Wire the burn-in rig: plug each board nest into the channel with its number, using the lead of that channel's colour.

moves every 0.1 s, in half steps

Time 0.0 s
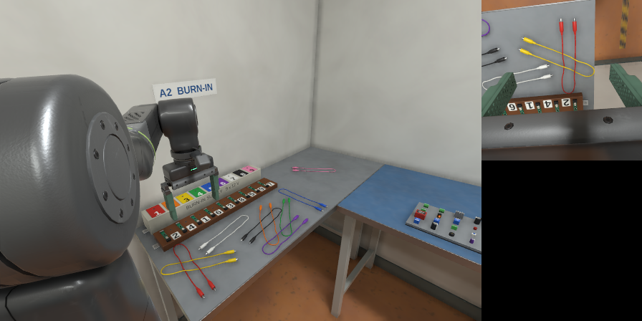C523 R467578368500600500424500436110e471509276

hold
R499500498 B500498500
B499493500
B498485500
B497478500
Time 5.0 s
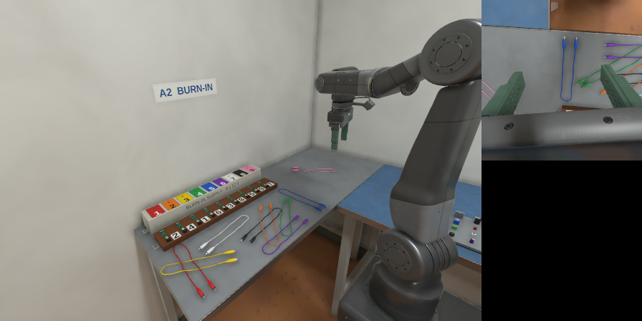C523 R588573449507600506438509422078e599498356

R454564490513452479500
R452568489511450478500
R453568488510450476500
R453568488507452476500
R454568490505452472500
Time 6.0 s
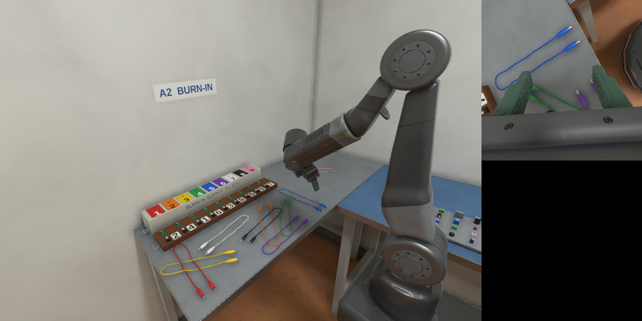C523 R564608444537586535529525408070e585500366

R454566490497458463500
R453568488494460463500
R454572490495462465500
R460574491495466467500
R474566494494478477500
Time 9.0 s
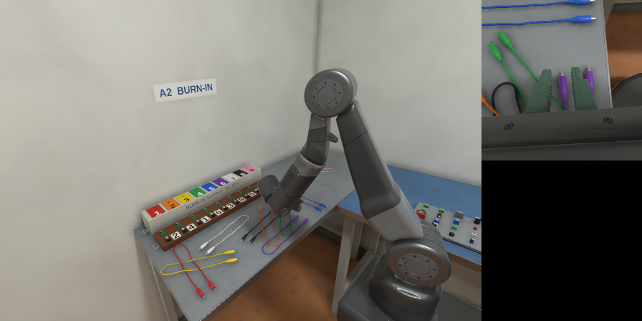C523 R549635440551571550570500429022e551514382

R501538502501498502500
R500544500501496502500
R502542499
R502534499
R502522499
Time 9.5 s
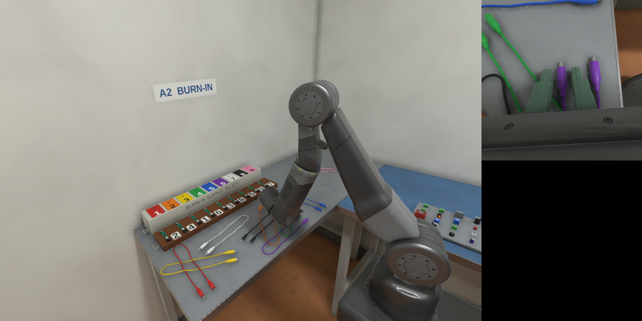C523 R549646441550571551571500430022e544520387

hold
hold
hold
R502500499500500500478
hold
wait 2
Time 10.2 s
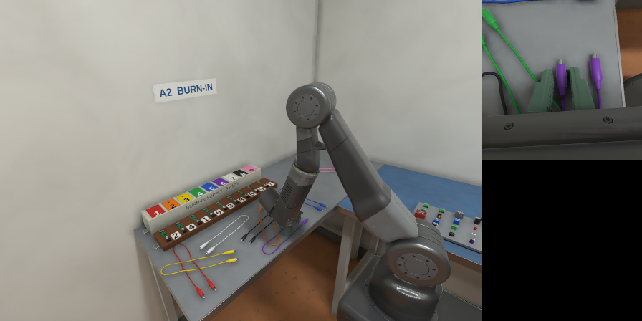C523 R549647440550570551572500430011e543521388

hold
hold
hold
hold
R494476502501500504500
R480454506502504513500
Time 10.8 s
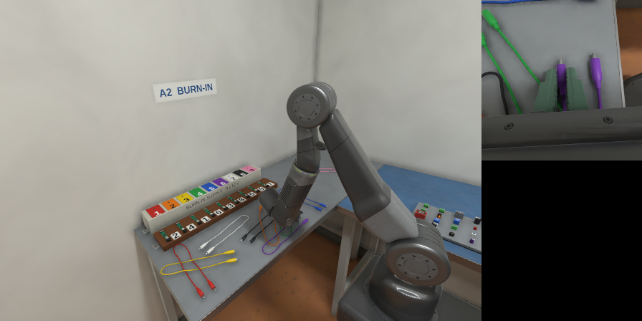C523 R549645441549571551571501430011e544520387

R451450509501510530500
R421460515502516545500
R406472518500518553500
R403482520500520556500
R403486520498522557500
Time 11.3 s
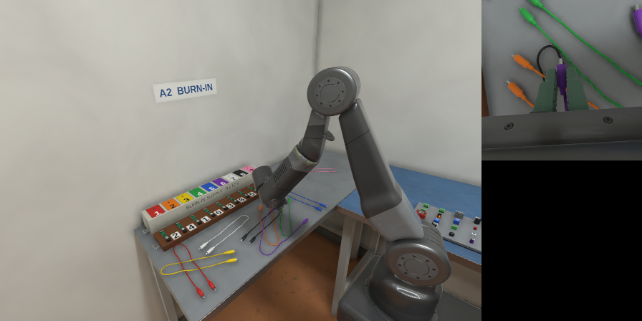C523 R528636445523586546554528421011e554513381

R401486519495524557500
R399484518492524556500
R400484520491524554500
R401484519488524554500
R403482518486522553500
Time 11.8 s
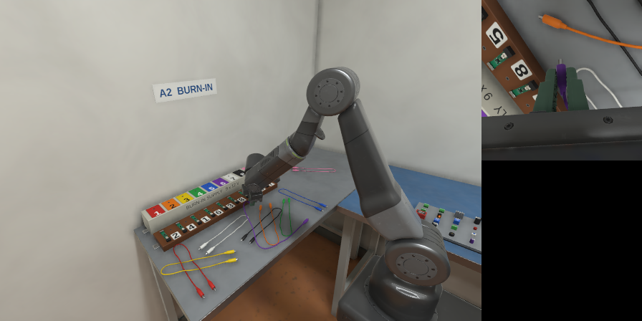C523 R500632451486592538515540409011e553513382

R401480519483522553500
R401478519480524552500
R403478518477522552500
R404480515474520551500
R406488515473520550500
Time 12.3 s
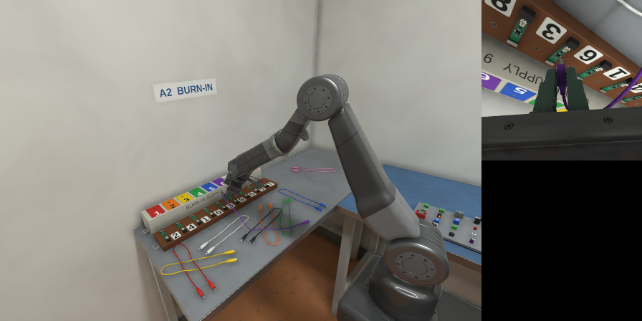C523 R472627456450582528479519404011e549518388

R414500515474518544500
R441520509483510531500
R471532503490504517500
R491524501496502508500
hold
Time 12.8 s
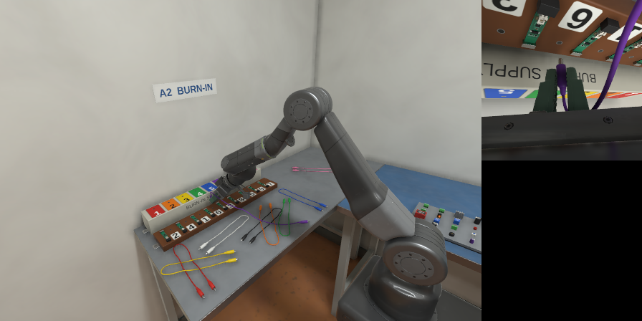C523 R458631459433571522468499405011e543525395

hold
hold
hold
hold
R502498496
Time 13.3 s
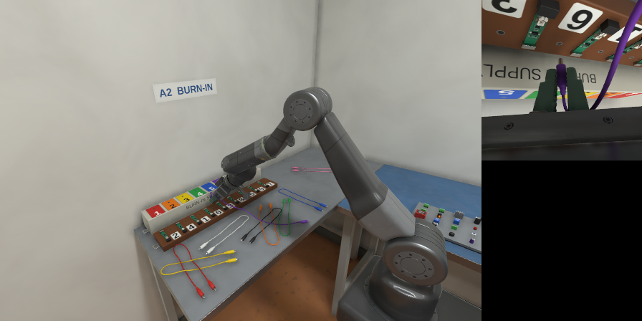C523 R458632459433571522468499405011e543525396

R502500496
hold
hold
hold
R501512502
R501524502498500501500
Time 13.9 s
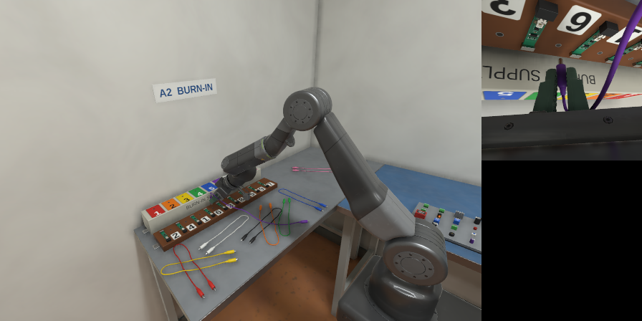C523 R458633459433571522468499405011e543525396

R501524502
R502516499
R503512498
R502512499
R502516499
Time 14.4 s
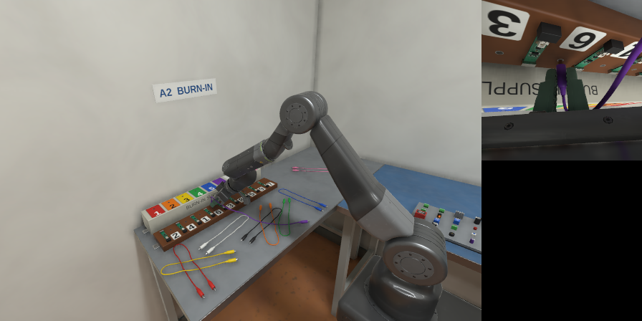C523 R458638459433570522467499405011e541527398

R502520499
R502524499
R502526499
hold
hold
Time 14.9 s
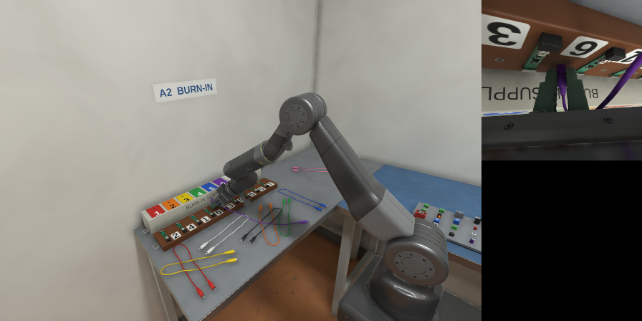C523 R458639459431569523468499405011e540529399

R502514499
R502506499
R502500499
R502498499
hold
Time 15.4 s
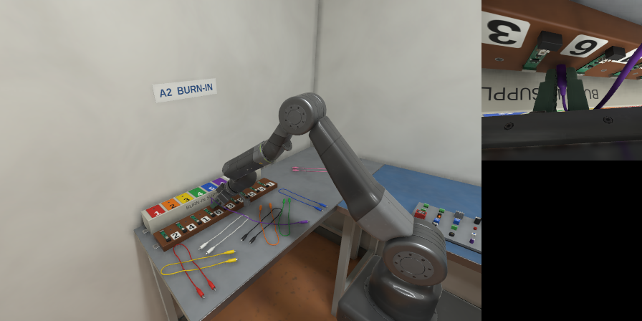C523 R458639459433571522468498405011e541528399

hold
R502498499500500500510
hold
hold
hold
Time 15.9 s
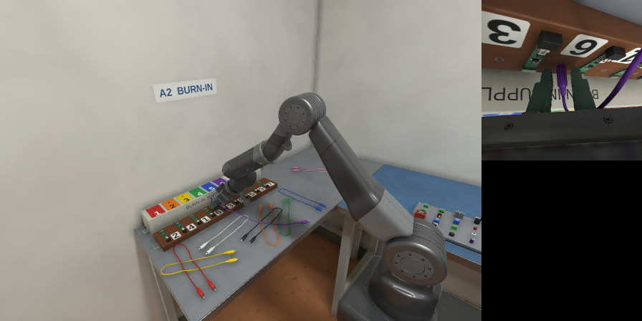C523 R458639459433571522468498405021e541528399

R502498499500500500507
hold
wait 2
R511486495
R529466490
R553450488507496495540
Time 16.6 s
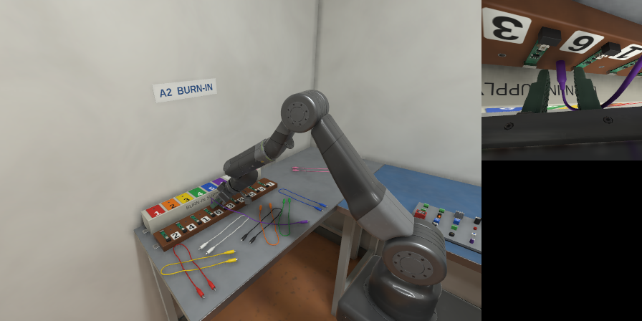C523 R461636458433571522468498405028e543525397

R579446492517488486540
R590458501528480474540
R589482510537474465530
R583500516539470461500
R583506518539468459500
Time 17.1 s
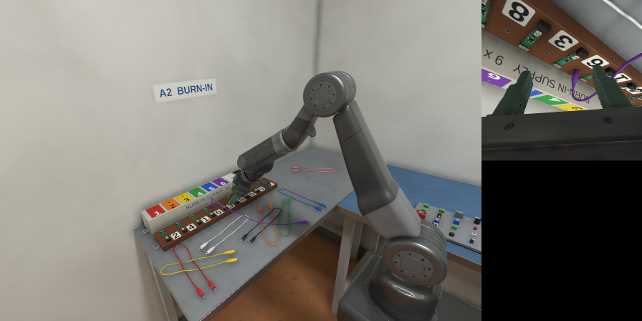C523 R483628459446579530490529405070e555515389

R584504520539466459500
R583504518536466456500
R584502520533466456500
R584502520530466455500
R586502519529464454500
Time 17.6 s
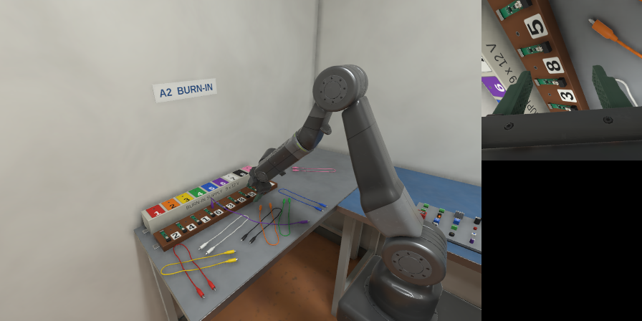C523 R506629464468585542537552423070e560512388

R585500517528464452500
R583500518524464450500
R583500518521466449500
R583498518521466449500
R583498518518464449500
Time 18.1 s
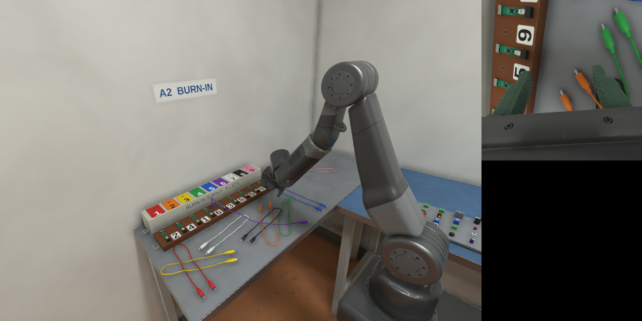C523 R529630469492584554581537454070e566510390

R583500518514466447500
R580506518513468448500
R565518514510474457500
R544532508505484472500
R521532503501492484500
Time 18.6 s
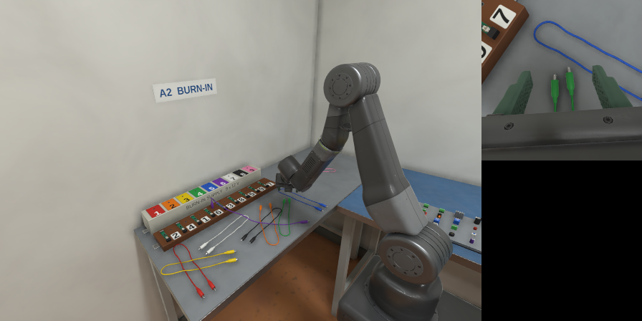C523 R547633473510578562598504479070e569512397

R507516500501496494500
hold
hold
hold
hold
R502498499500500500460
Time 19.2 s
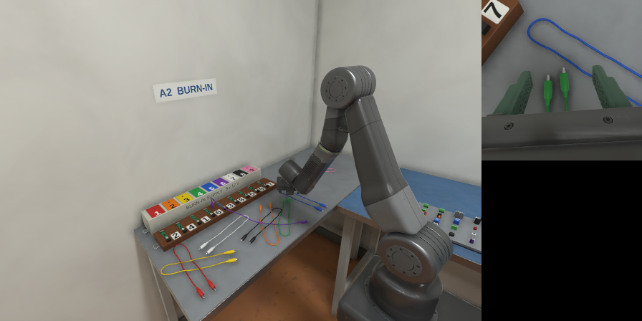C523 R548636474511577563598500482070e569513399

R502498499500500500460
R502498499500500500460
R499498498500500500464
hold
hold
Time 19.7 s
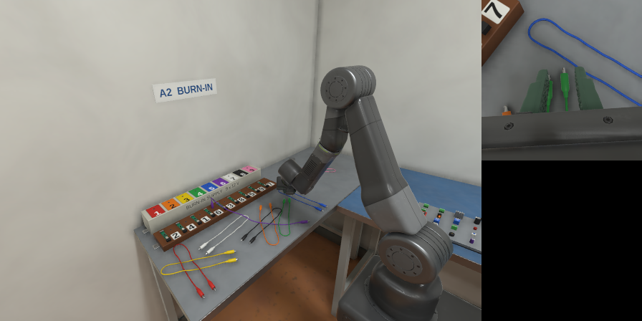C523 R548636474512577563598500482024e569513399

hold
hold
R503502498
R506516498
R507530500
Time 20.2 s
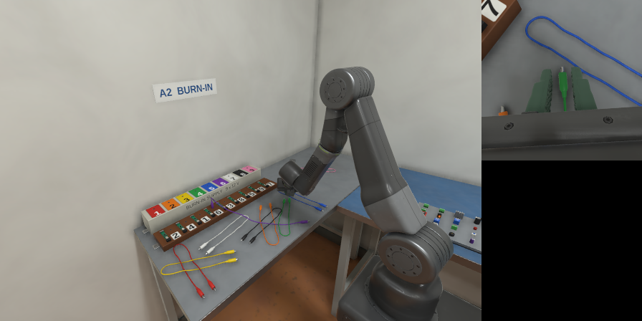C523 R549638474512577563598500482022e568514400

R507538500502498499500
R506538498
R503532498
R501524497
R501514497
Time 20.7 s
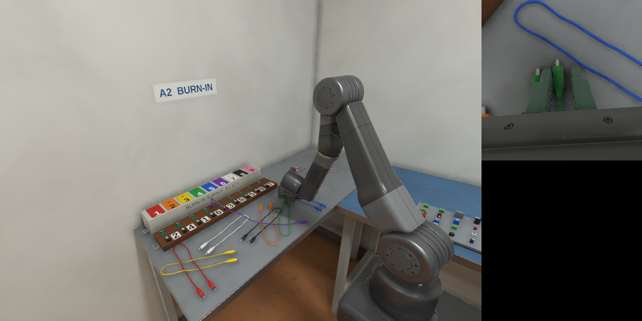C523 R550647474512576563598500483022e567519408

hold
hold
R502500499498500501478
hold
R502500499500500500500
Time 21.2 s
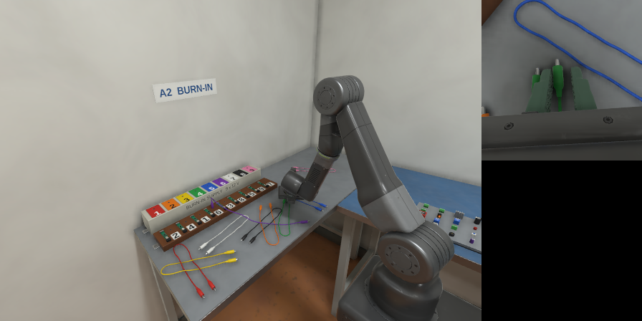C523 R550647474511577563598500483021e567520408

hold
hold
hold
hold
hold
R498474497
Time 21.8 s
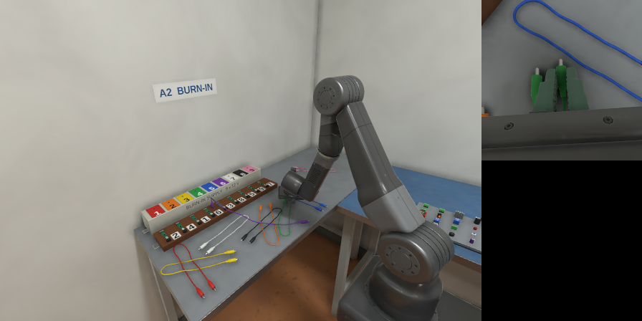C523 R550647474511577563598500483011e567520408

R497444492498504504500
R493414476496508512500
R488398462496512519500
R484392452494516523500
R482394449491520526500
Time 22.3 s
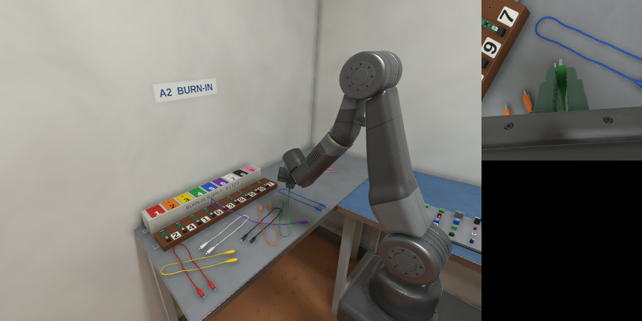C523 R547622465505581559595515472011e574506385

R482396445489520527500
R482396442488520528500
R481396443486522526500
R482396445486522526500
R480396446486522526500
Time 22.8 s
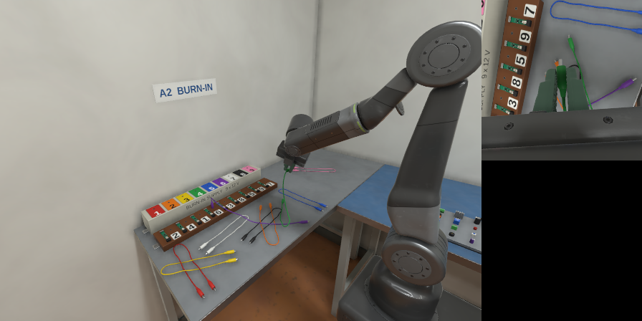C523 R542596452495586551583532454011e592499359

R480396446485522525500
R480396446485522525500
R483396446485522525500
R485396450484522523500
R483398454483522521500
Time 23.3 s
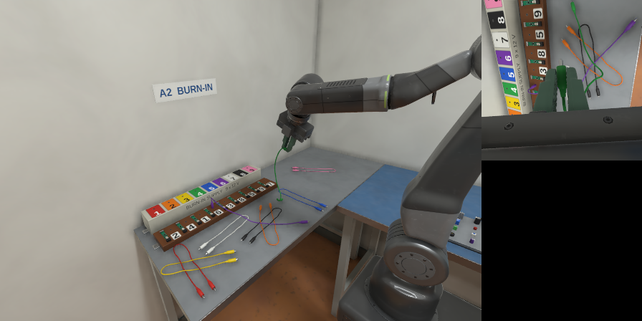C523 R537568437483590541563542435011e608499346

R485404460485522517500
R489410466486520515500
R491416472486518512500
R491422477487518509500
R494428480488516508500
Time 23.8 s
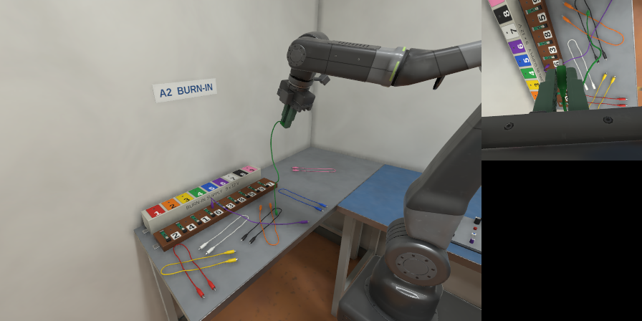C523 R533541427478592532543539418011e612499344

R493432483490516507500
R495434486489516505500
R495436486489516505500
R492438484490522507500
R489452483490528510500
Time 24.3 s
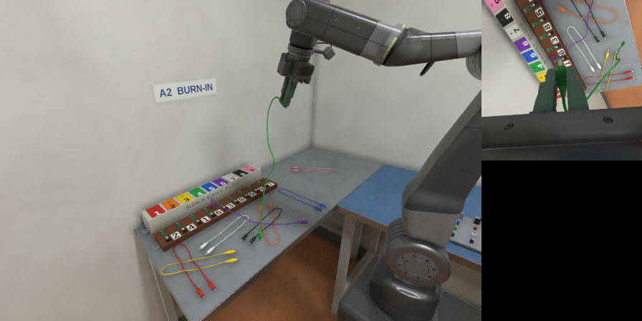C523 R532524422477593528525533409011e609499347

R485506489495534513500
R481564496501538516500
R479598502506534515500
R479610505508528516500
R474614508508528516500
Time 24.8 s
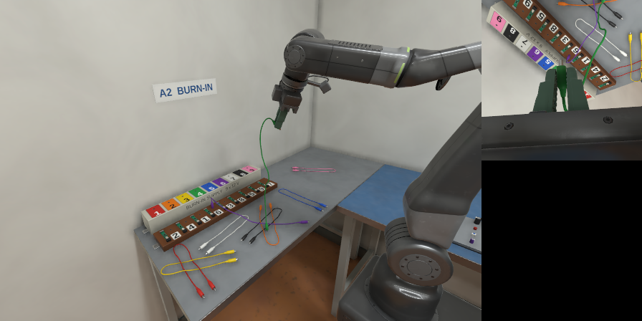C523 R526545422474589538490537407011e614499345

R465610509507528517500
R449602511506526515500
R435594511504526517500
R419584512504526517500
R410576513502524518500
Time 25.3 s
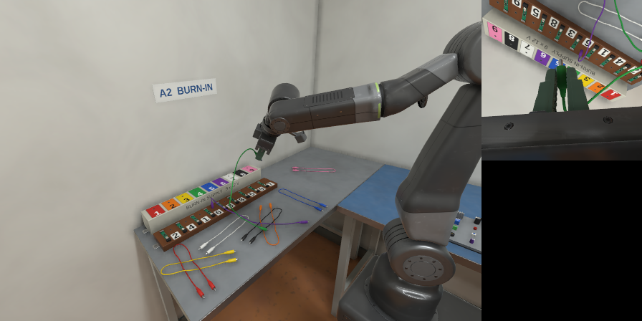C523 R509571425472583549462537415011e604498351

R406572515501524519500
R406568515502524521500
R404566515504522519500
R404566515501522519500
R404566515501522519500
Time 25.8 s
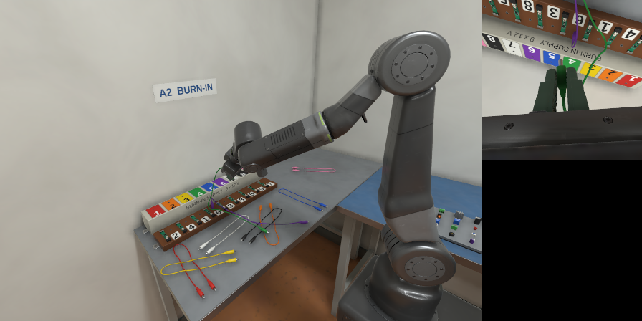C523 R483590429470577556439529427011e576501360

R405566514502522521500
R405566514502522521500
R405564517500522522500
R405564517501520523500
R405564517503520522500
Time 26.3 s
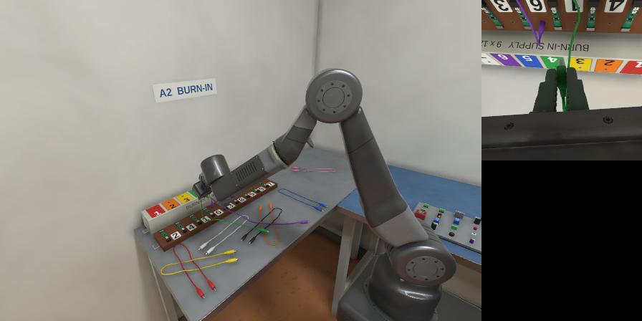C523 R456609433468571563421516441011e547513368

R405564517501520523500
R408566517501520523500
R418568515502518521500
R431568513501514516500
R458560509501508512500
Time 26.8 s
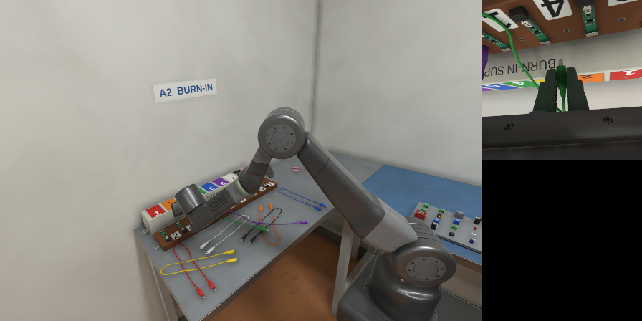C523 R435627435467566568411503454011e523533373

R480548506500504507500
R495524503
R501506502
R504498502
hold
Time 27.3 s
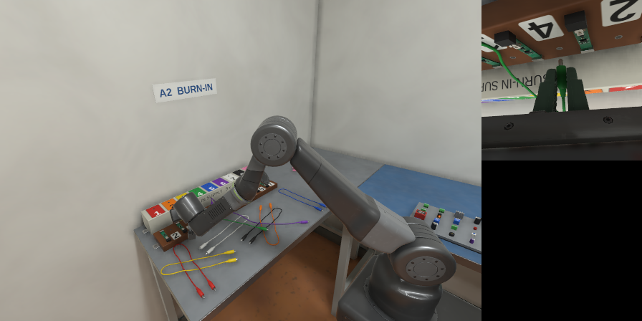C523 R433634436466565569410500456011e519538374

hold
hold
R503496501
hold
R503496501
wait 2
R503508501501500502500
R503516501
R503518501
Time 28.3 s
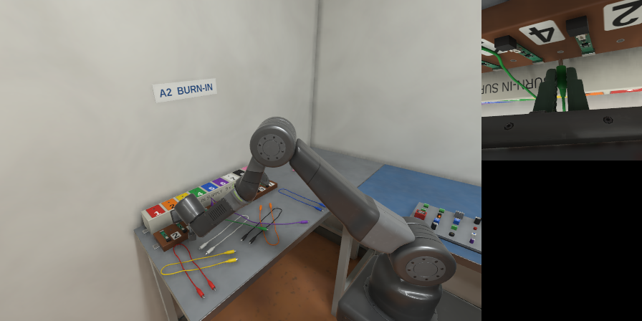C523 R433635437466564569410500456011e518539375

R503512501
R502512499
R502512499
R502514499498500501500
R503518501
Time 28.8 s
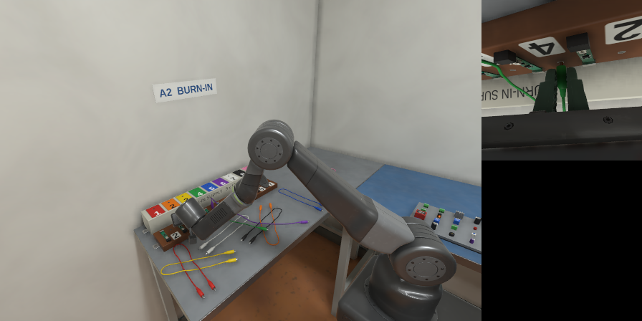C523 R433638436466564569410500456011e517541376

R503524501
R501528502
hold
hold
R503512501
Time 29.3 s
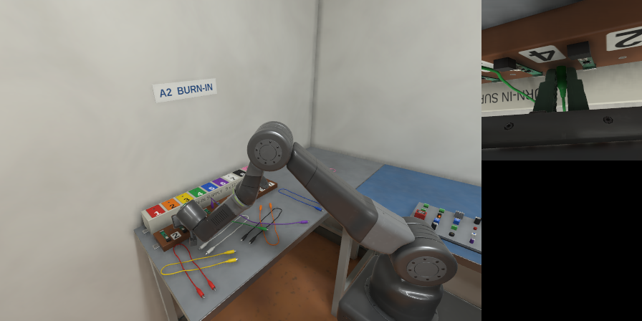C523 R433640437465563570410499456011e516542376

R503504501
R503498501
R503496501
hold
hold
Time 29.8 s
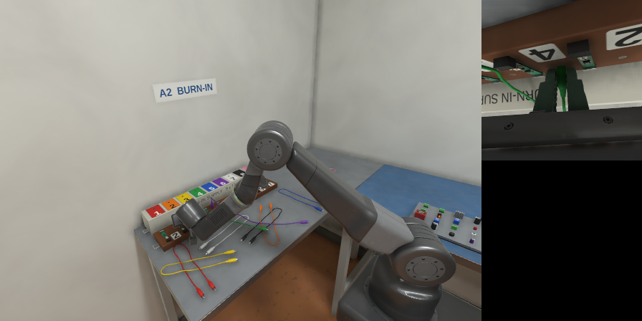C523 R433640437466564569410499456011e517541376

R502496499500500500510
R502496499500500500517
hold
hold
R503498501
R503496498
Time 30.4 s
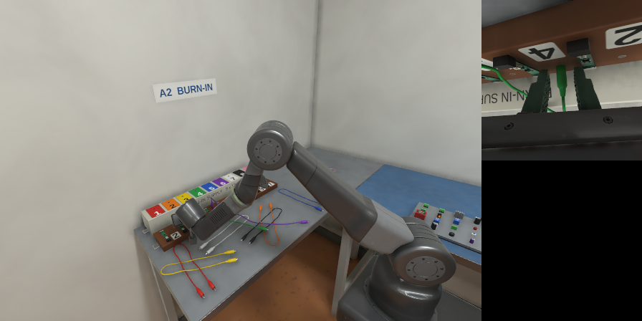C523 R433640437466564569410500456028e517541376

R512480482
R525460466502500499509
R551450458498498489500
R579452460493494476500
R605472477489488459500
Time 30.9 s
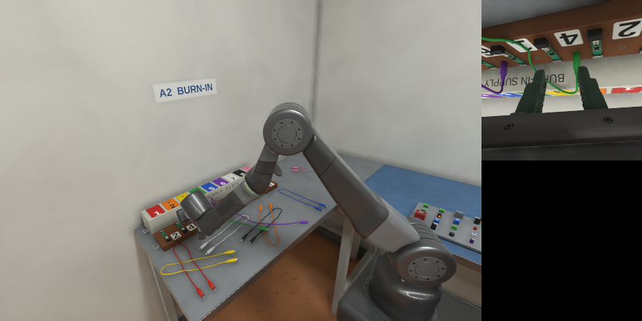C523 R446629428472570566413509452037e525530369

R621494497487486449500
R627506508483484444500
R629506509481482443500
R630504506477480445500
R630502506476480446500
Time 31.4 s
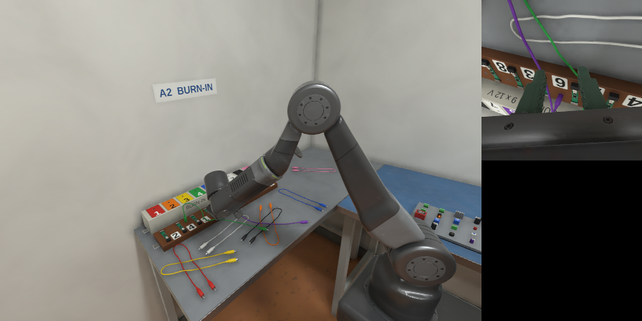C523 R479630429502587550436539434037e538519369

R631502507474480448500
R630502506472478449500
R630500506471478450500
R630500506469478451500
R630498506466478453500
